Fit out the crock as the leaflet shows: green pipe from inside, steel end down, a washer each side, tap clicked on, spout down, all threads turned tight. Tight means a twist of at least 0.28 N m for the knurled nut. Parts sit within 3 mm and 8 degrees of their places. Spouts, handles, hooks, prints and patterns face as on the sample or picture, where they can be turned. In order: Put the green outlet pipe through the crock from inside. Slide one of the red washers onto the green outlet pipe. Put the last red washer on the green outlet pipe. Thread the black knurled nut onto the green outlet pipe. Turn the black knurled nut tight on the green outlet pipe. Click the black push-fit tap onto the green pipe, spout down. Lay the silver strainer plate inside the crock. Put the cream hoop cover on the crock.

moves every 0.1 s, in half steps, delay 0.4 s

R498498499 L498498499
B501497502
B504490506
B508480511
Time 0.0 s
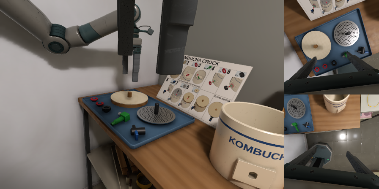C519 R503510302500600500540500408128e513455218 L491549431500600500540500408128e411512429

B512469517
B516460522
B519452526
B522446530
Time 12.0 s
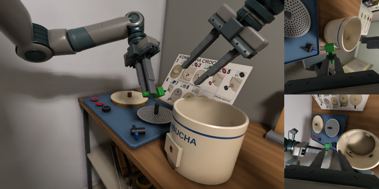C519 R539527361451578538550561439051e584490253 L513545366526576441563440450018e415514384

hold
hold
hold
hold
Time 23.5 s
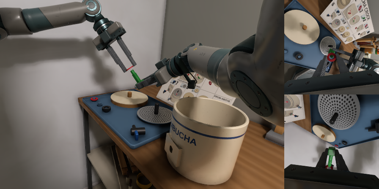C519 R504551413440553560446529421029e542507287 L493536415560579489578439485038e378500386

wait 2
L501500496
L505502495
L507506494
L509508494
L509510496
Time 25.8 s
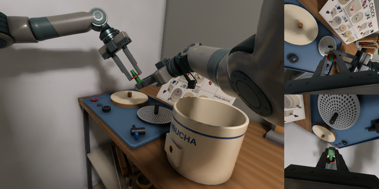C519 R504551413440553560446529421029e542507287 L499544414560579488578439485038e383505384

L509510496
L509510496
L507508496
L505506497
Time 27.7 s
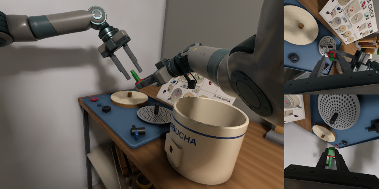C519 R504551413440553560446529421029e542507287 L495539415560579489578439485054e378500386

R558450412486478471500 L410590565503494536500
R568444397483474465500 L410596567503492536500
R570444390482470461500 L411598569505490536500
R572448390481470459500 L411598569505488536500
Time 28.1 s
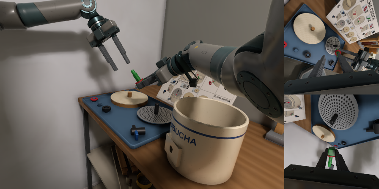C519 R506550410441557558450530419029e547506285 L481538421552585490584447485054e372493387

R572452390479468458500 L408598568506486538500
R575456391479470458500 L408596566506484540500
R575460393479470458500 L411590563506482540500
R576466395479470460500 L419574554506482538500
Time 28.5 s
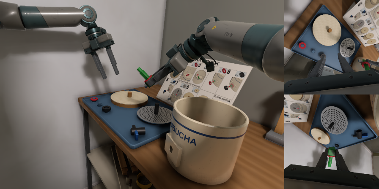C519 R515543397446569547464531412029e559500280 L469551430537592492592462487054e373493388

R576470397479470460500 L433558543505482534500
R575476402479470460500 L447540528505486528500
R574480404481470458500e534444489 L462528520506488521500
R573486406481470458500 L476514510
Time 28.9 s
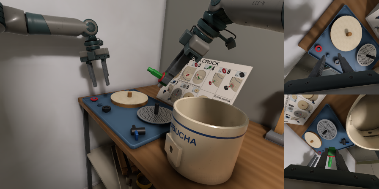C519 R528535379459586530487527405029e573486276 L453568442516599497599484495054e378495389

R571490409479470460500
R565494419480472464500
R560498428483476467500 L499498498
R545500445487480474500
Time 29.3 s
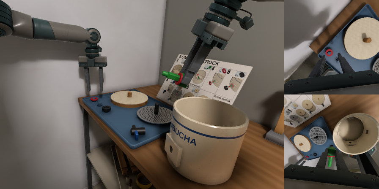C519 R540532365475596515507518402029e580477272 L445575447502600499600498502054e381496390

R534500458491486480500 L499498498500500500500
R520500474
R510498485496496493500
hold
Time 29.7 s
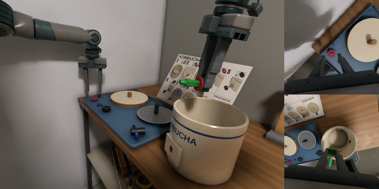C519 R549532353493600504524505403029e584471270 L444576448500600500600500503054e382496390

hold
R499498496
hold
hold
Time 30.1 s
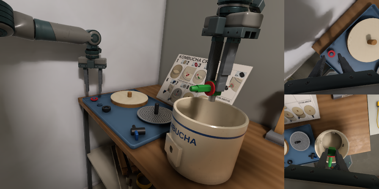C519 R553532349500600500529500404029e584470270 L444576448500600500600500503054e382496390

hold
hold
hold
R499500496
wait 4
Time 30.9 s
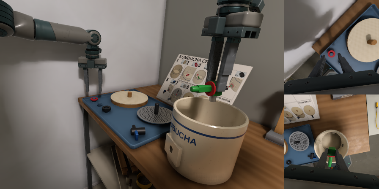C519 R553532349500600500529500404029e584470270 L444576448500600500600500503054e382496390

R499520498 L499512498
R497548497 L499526498
R497586497501500502500 L499542496
R495616495 L499548496
R495636495 L499544498
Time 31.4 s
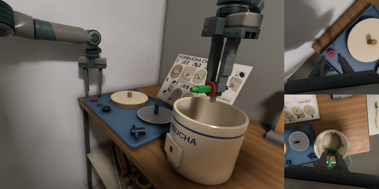C519 R553532349500600500529500404029e584470270 L444576448500600500600500503054e382496390

R493644496 L499536498
R494640493 L499524496
R494628493e464570497 L499516496
R495606495
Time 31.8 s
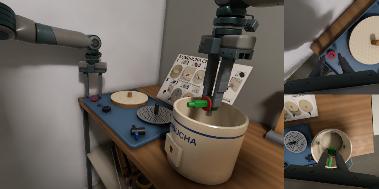C519 R552548349499600499529500404029e582478269 L444583448500600500600500504054e384499389

R495584495
R497558497
R499536496 L499498498
R499518496
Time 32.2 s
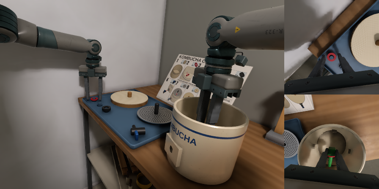C519 R552567349499600499529500404029e578486268 L444587448500600500600500503054e385500388

hold
hold
L499496498500500500460
L499496498500500500460
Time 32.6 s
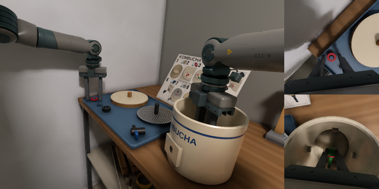C519 R551577348499600500529500404029e575493268 L444587448500600500600500503054e385501388

L499496496500500500462
hold
hold
hold
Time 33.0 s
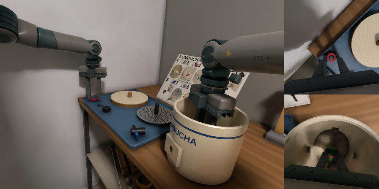C519 R551578348499600500529500404029e574493268 L444587448500600500600500503038e385501388

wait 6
R495498495 L499474498
R488498495 L503448495
R481498492 L514424482504498491500
R477496492 L530414463507496478500
R477496490 L547424436510494466500
R479496489 L561440416512494458500
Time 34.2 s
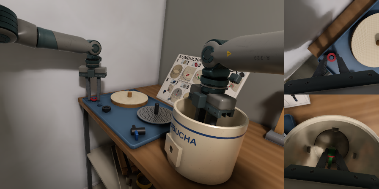C519 R551578348499600500529500404029e574493268 L444586448500600500600500503037e384500389

R483498492 L571460392510494452500
R488498495 L576472379511494449500
R493498496 L577482368511494449500
L575488362510496452500
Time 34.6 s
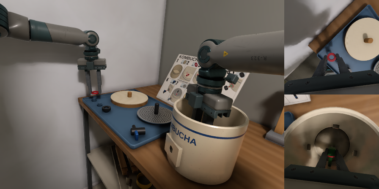C519 R548577347500600500529500404029e574494268 L449574443511599504599489505037e373496386

L572494357511496454500
R497496497 L570498357509496454500
R497498497 L568504356509496456500
L566506358509496456500
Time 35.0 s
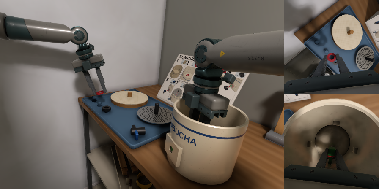C519 R546577347499600500529500404029e574494268 L460570425535593512593464507037e360498376

R497500497 L566508358510496458500
L564510359510498458500
R497500497 L564510359512498458500
L564510359512498458500
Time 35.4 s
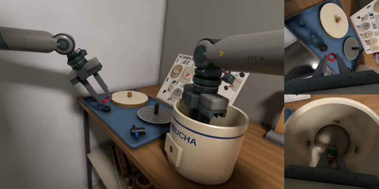C519 R545577347499600500529500404029e574494268 L471571403556581517582443506037e354509359

R497498497 L565512361512498458500
R495498495 L567514360511498456500
R488498493 L567514362511498454500
R481498492 L570514364510498452500
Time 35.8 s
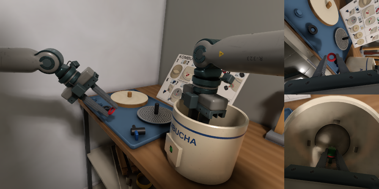C519 R545577347499600500529500404029e574494268 L481573382572566522567426504037e354523334

R475498490 L569510370511498449500
R470498489 L570508380511498449500
R470498489 L568504395511500449500
R472498489 L566500412512500451500
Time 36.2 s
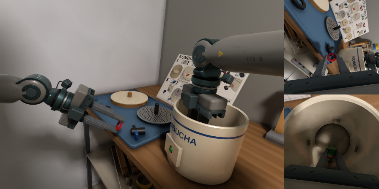C519 R544577346499600500529500404029e573494268 L492575361585546526547412500037e357530310

R477498492 L571498438511502456500e571538496
R481498492 L577496461509502464500e580540504
L575494484e575536511
L566494499e563528512
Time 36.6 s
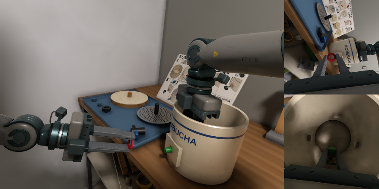C519 R540577345499600500529500404029e573495268 L503577343594520529522403494037e365535300

L547498506e544518511
L533498506499500498500e531512508
Le518508506
hold
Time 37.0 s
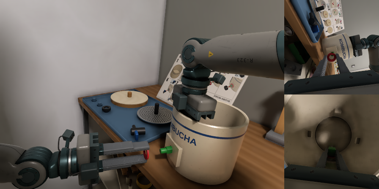C519 R537577344499600500529500404029e572496268 L514577337596501529504401489037e376540300

hold
hold
hold
hold
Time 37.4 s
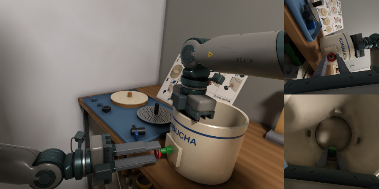C519 R537577344499600500529500404029e572496268 L519577339596500529503401489037e380542301

hold
L502498499
L506500500
L511500501501500498500
L513500503
L513498503
L515498502
L515498502
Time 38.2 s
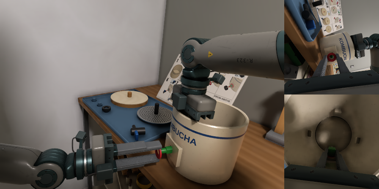C519 R537577344499600500529500404029e572496268 L520577339596500529503401489037e381542301

L515498502
L516498504
L516498504
L515498502
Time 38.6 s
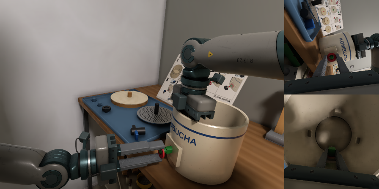C519 R537577344499600500529500404029e572496268 L523577340596499529502401489037e383543302

L513498503
L513498503
L513498503
L513498503
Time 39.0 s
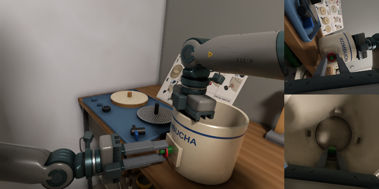C519 R537577344499600500529500404029e572496268 L525577340596499529502401489037e385544303

hold
L504498501500500500513
hold
L499498498
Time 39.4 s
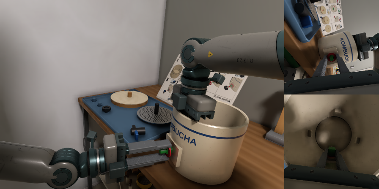C519 R537577344499600500529500404029e572496268 L527577341596499529502401489037e386544303

hold
hold
hold
L475498490
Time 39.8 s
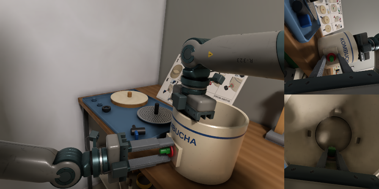C519 R537577344499600500529500404029e572496268 L528577341596499529502401489050e388544303

L448498485
L412498482497500505500
L389496486492498510505
L386490507485496521500
L393484534477494531500
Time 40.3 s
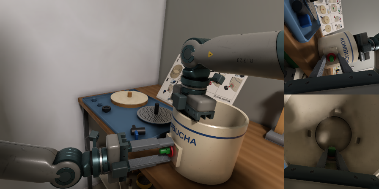C519 R537577344499600500529500404029e572496268 L527577341596499529502401489050e385544303

L407476562473492538500
L416472582469490541500
L424470595469488541500
L429470606472488543500
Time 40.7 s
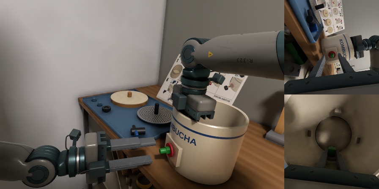C519 R537577344500600500529500404029e572496268 L511576340595507530509401494055e369537299

L433470613472488543500e496498547
L434472619472488544500e506504579
L437474622472486544500e516506607
L439476624472486544500e525506628
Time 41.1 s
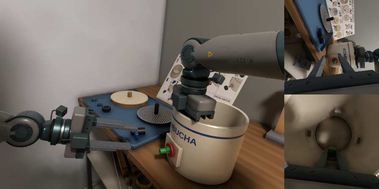C519 R537577344499600500529500404029e572496268 L500573351590529531528404509055e362534298

L443480622473486546500e534500644
L447482620473486546500e541492657
L450486617475486546500
L453492612475486546500
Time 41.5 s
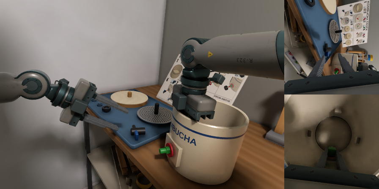C519 R537577344499600500529500404029e572496268 L488569371577556530550418527055e362534312

L455496605475486546500
L456500600475486548500
L458506592475486548500
L460512583475486548500
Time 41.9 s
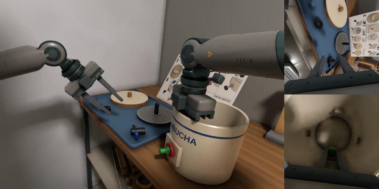C519 R537577344500600500529500404029e572496268 L481567388562574526563434540055e367533330

L463520572475486548500
L465524563477486545500
L470526549478488543500
L473526538481488538500
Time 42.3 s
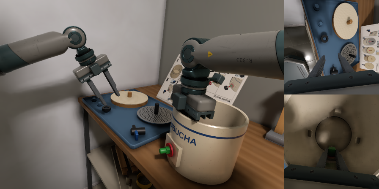C519 R537577344500600500529500404029e572496268 L475567404540590518573457553055e376529352

L480522526485492531500
L486518516490494523500
hold
L494504502498498507500
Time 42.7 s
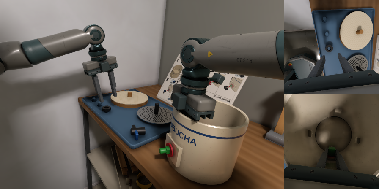C519 R537577344500600500529500404029e573496268 L469571415516599507576483562055e388524366

hold
hold
hold
L499512498
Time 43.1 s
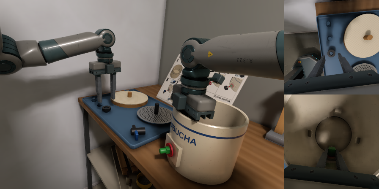C519 R537577344499600500529500404029e573496268 L467575419501600500575499566055e397522372

L499526498
L499542498
L499548496
L499544496
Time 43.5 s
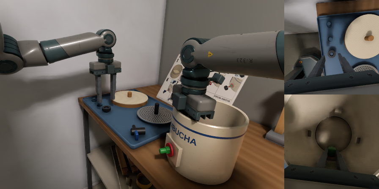C519 R537577344500600500529500404029e573496268 L466575419500600500575500566055e397522372

L499536496
L499524498
L498516499
hold
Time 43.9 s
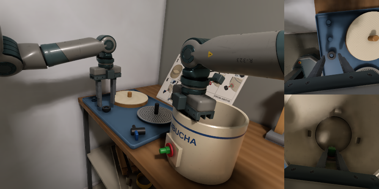C519 R537577344500600500529500404029e573496268 L466582419500600500575500566055e397524370

L499502498
hold
hold
L499496498500500500460
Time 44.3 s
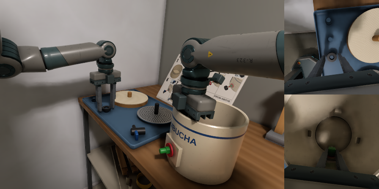C519 R537577344500600500529500404029e573496268 L466586419500600500575500566055e397525369

L499496498500500500460
L499496498500500500460
L499498498500500500490
L499498498500500500490
L499498498500500500490
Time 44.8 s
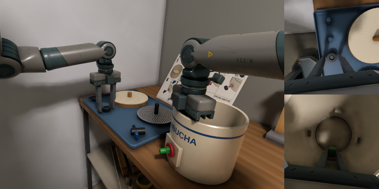C519 R537577344500600500529500404029e573496268 L466586419500600500575500566040e397525369

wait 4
L499474498
L501450496501498498500
L510428485502494491500e487492507
L519422470501490481500
L531436454501484471500
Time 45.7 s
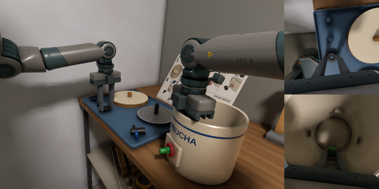C519 R537577344500600500529500404029e573496268 L466586419500600500575500566040e397525369

L539454442500480463500
L544472431501476456500
L546482424500476454500
L546488415500476454500
